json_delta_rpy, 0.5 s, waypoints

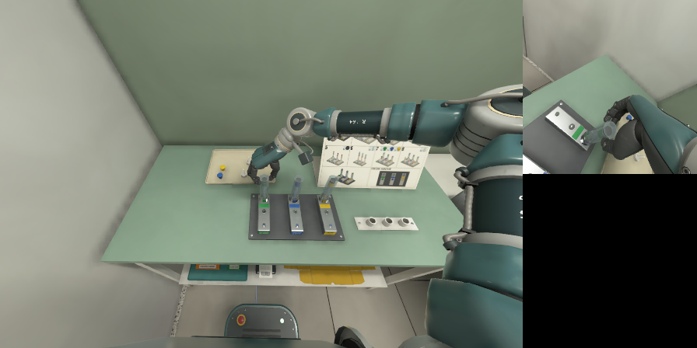R 492 -6 1019, -1 -1 -100, -13 99 -1, 26, tips 11 27 124, 24 67 125, 6 68 125, -10 43 56, -22 42 51. Base. Camera 133 -4 1477, 64 1 -77, 2 -100 0

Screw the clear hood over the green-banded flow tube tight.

{"arm": {"position": {"x": -2.2, "y": 1.7, "z": 0.7}, "rotation": {"roll": 0.4, "pitch": -0.3, "yaw": -19.0}, "grip": 0.39, "thumb": {"thumb_x": 1.3, "thumb_y": -8.8, "thumb_z": 0.2}, "index": {"index_x": -0.3, "index_y": 5.8, "index_z": 0.0}, "middle": {"middle_x": 0.0, "middle_y": 6.0, "middle_z": 0.1}, "ring": {"ring_x": -0.5, "ring_y": -0.5, "ring_z": 0.4}, "little": {"little_x": 0.4, "little_y": 0.0, "little_z": 0.0}}, "base": {"forward": -0.2, "left": -0.3, "turn_left": 0.0}}
